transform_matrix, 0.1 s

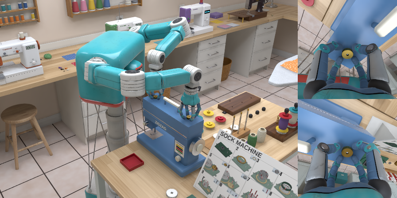R 486 -226 297, 1 0 -100, 54 -84 1, 32, tips 0 -23 123, 23 0 123, 0 23 123, -23 0 123. L 279 -88 296, 0 0 -100, 77 -64 0, 33, tips 0 23 123, 24 0 123, 0 -24 123, -23 0 123. Base. Camera 702 -1425 1058, -29 83 -49, 95 33 0
right matrix: 0.840 0.542 0.011 0.486 0.542 -0.841 0.000 -0.226 0.010 0.006 -1.000 0.297; gripper: 0.032; thumb: 0.000 -0.023 0.123; index: 0.023 0.000 0.123; middle: 0.000 0.023 0.123; ring: -0.023 0.000 0.123
left matrix: 0.638 0.770 0.003 0.279 0.770 -0.638 0.000 -0.088 0.002 0.003 -1.000 0.296; gripper: 0.033; thumb: 0.000 0.023 0.123; index: 0.024 0.000 0.123; middle: 0.000 -0.024 0.123; ring: -0.023 0.000 0.123
base: 0.000 0.000 0.000

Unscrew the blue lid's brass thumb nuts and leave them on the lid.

right matrix: 0.996 0.084 0.008 0.486 0.084 -0.996 0.004 -0.227 0.008 -0.003 -1.000 0.296; thumb: 0.000 -0.022 0.123; middle: 0.000 0.022 0.123
left matrix: 0.925 0.380 0.007 0.279 0.380 -0.925 -0.001 -0.089 0.006 0.004 -1.000 0.296; index: 0.024 0.000 0.124; middle: 0.000 -0.024 0.122; ring: -0.022 0.000 0.123
